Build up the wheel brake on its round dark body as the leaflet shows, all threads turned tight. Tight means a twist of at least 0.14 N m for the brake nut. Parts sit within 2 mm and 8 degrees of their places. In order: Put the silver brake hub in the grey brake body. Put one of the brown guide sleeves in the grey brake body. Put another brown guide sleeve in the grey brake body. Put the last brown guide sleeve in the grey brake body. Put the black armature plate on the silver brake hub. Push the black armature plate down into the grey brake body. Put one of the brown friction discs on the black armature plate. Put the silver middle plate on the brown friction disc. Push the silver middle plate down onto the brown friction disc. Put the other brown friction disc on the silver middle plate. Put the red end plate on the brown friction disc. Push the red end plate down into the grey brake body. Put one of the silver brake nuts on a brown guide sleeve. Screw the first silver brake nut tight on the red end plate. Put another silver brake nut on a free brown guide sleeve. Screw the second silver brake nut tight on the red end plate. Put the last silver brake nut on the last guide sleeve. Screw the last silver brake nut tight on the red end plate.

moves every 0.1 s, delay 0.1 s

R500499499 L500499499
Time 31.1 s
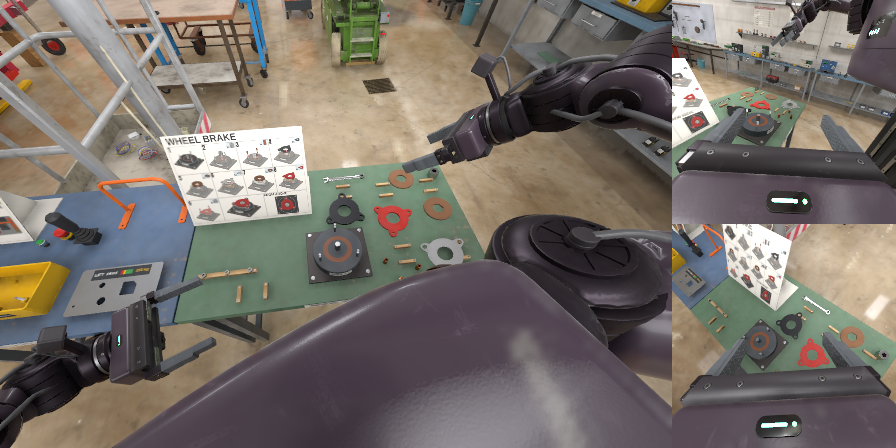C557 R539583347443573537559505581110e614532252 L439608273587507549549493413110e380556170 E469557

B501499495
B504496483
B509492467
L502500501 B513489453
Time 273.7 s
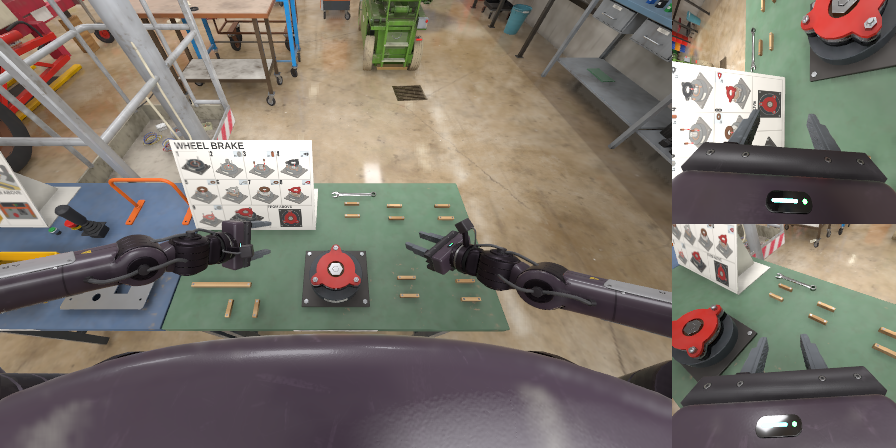C557 R551645329450559563579500562046e627555244 L449642329544570556494565424069e366553250 E500557

hold
hold
L500499499
hold
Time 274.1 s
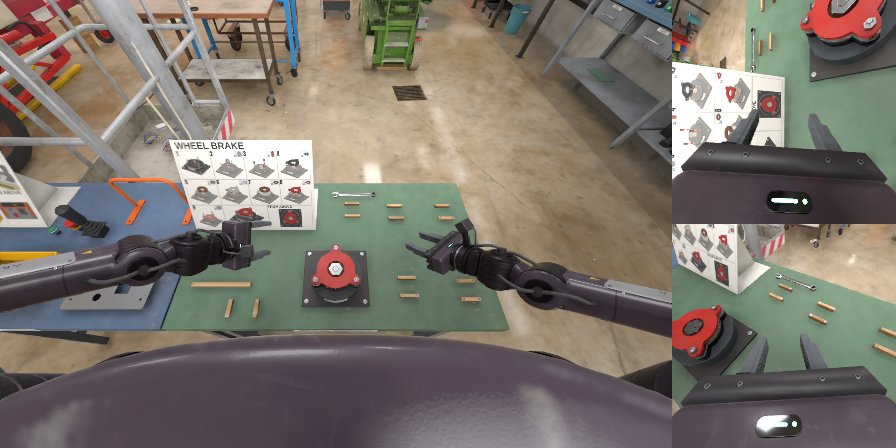C557 R551645329450559563579500562046e627555244 L449642328544570556493565425071e366553250 E500557

hold
hold
hold
hold
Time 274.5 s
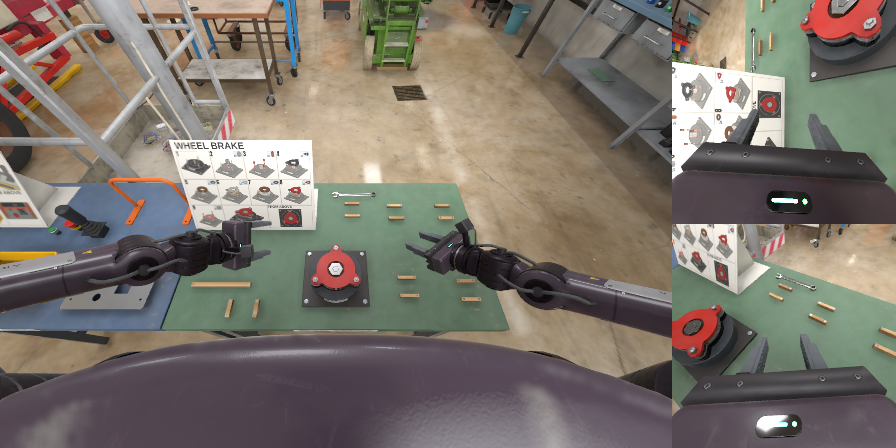C557 R551645329450559563579500562046e627555244 L449642328544570556493565424071e366553250 E500557

done
